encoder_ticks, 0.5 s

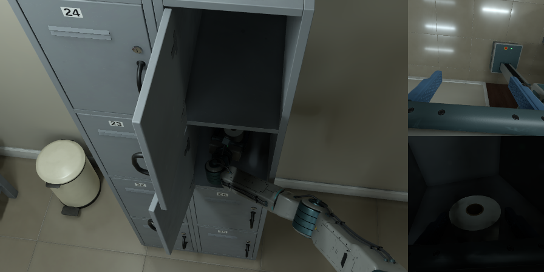R joints 18 40 47 -39 -71 -79, 455 -863 34, -18 -94 -28, -98 19 0, 93. L joints 13 142 84 141 -108 -4, 353 528 735, 0 0 -100, 0 -100 0, 110. Torso joints 932. Camera 390 -30 1477, 10 -48 -87, -99 -14 -4
2257,2499,2588,1604,1238,1148,93,2200,3663,2999,3651,815,2001,110,932

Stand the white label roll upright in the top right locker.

2268,2501,2566,1602,1249,1151,53,2200,3664,2999,3651,815,2001,110,932
